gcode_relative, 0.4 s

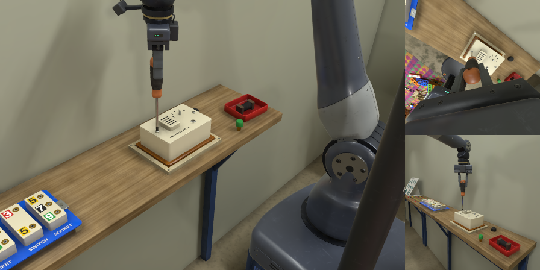R 524 137 253, 1 1 -100, 84 -55 0, 31. Base. Camera -242 671 720, 61 -55 -57, -64 -76 4

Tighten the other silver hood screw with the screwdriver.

G91 G1 X0.6 Y0.4 Z8.5 A0.1 B0.1 C18.4 S21.6
